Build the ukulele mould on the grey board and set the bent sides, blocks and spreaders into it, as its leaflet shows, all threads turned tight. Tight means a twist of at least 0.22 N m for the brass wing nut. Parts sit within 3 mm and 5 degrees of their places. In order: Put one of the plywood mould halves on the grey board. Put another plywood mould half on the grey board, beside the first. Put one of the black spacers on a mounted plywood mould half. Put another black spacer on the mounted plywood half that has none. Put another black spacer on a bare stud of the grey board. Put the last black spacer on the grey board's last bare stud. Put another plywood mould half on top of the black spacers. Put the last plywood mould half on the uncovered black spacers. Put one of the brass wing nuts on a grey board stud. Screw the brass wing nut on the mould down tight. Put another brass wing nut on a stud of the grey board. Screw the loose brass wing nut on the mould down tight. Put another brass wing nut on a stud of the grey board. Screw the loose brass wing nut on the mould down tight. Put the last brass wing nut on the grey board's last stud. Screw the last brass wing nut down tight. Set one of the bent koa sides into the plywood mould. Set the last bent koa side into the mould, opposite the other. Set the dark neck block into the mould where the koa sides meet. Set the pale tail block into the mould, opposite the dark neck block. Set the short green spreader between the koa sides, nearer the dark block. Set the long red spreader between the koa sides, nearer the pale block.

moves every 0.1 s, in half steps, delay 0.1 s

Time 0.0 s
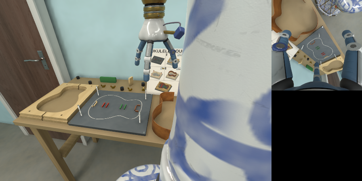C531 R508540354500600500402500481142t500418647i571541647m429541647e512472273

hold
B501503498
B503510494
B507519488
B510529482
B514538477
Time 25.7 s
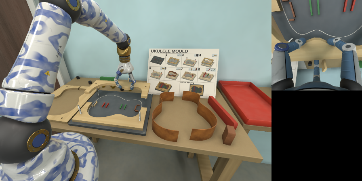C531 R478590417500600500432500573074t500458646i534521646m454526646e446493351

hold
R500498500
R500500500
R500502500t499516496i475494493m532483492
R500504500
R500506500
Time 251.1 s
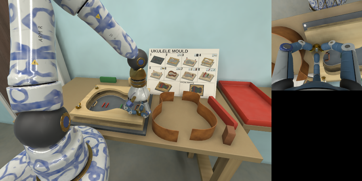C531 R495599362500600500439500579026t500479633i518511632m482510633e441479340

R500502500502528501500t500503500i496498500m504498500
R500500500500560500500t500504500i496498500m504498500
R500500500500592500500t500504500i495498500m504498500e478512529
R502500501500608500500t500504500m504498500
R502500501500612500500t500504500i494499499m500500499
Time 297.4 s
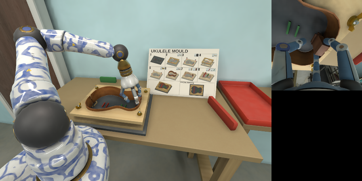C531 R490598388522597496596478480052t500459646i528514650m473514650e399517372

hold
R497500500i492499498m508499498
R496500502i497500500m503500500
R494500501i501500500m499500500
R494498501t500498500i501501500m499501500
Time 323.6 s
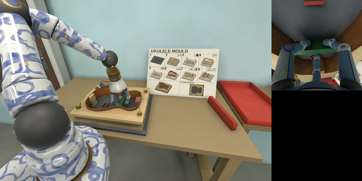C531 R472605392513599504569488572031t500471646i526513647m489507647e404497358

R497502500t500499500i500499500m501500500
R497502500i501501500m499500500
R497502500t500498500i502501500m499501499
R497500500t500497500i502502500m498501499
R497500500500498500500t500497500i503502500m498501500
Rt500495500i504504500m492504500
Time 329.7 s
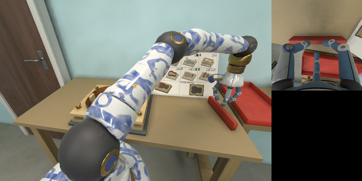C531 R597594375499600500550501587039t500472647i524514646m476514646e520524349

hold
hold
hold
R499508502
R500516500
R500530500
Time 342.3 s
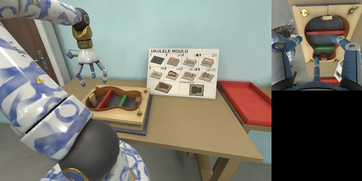C531 R442564385500600500569500573088t500447647i545526647m455526647e422490307

hold
hold
hold
hold
hold
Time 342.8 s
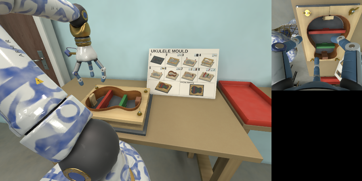C531 R442562383500600500569500573088t500447647i545526647m455526647e422489305

hold
hold
hold
hold
hold
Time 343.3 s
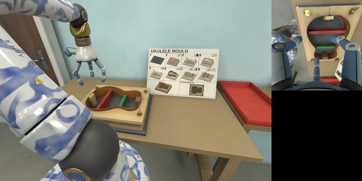C531 R442562383500600500569500573088t500447647i545526647m455526647e422489305

hold
hold
hold
hold
hold
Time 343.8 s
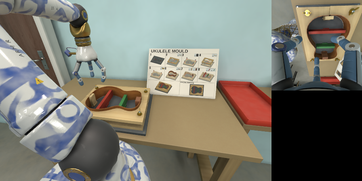C531 R442562383500600500569500573088t500447647i545526647m455526647e422489305

done
